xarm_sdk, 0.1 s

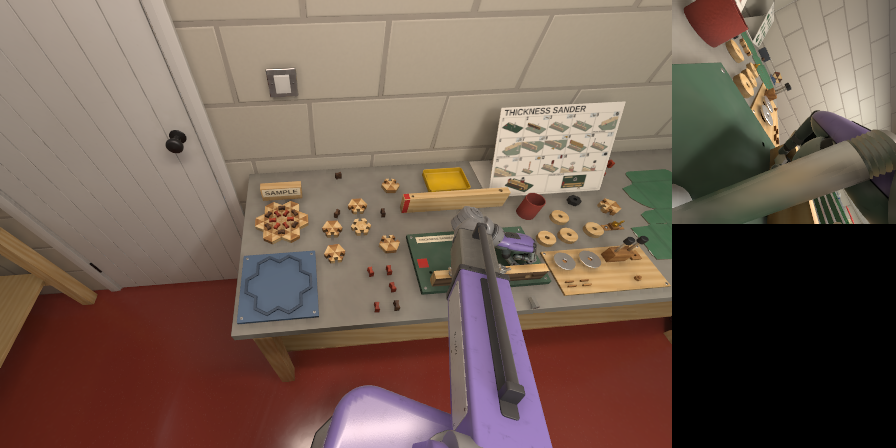R 633 -165 45, -26 -53 -80, 38 -82 42, 0, tips 15 34 122, 16 64 122, 7 32 76, -8 29 69, -17 30 60. Base. Camera 26 196 831, 57 20 -80, 33 -94 0
arm.set_servo_cartesian([632.6, -164.6, 45.4, 152.2, 24.6, 12.3])
arm.set_gripper_position(0)
arm.move_thumb(14.8, 33.7, 122.1)
arm.move_index(15.7, 63.7, 122.5)
arm.move_middle(6.9, 32.5, 75.9)
arm.move_ring(-7.8, 29.1, 68.6)
arm.move_little(-17.1, 30.3, 59.6)
base.move(0.0, 0.0, 0.0)

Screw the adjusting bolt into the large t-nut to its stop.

arm.set_servo_cartesian([633.2, -166.5, 45.7, 173.9, 29.1, 21.6])
arm.move_thumb(14.8, 32.7, 121.7)
arm.move_index(16.7, 63.7, 122.5)
arm.move_middle(6.8, 31.7, 75.7)
arm.move_ring(-7.9, 28.5, 68.2)
arm.move_little(-16.8, 30.1, 59.4)
base.move(-0.1, 0.0, 0.0)
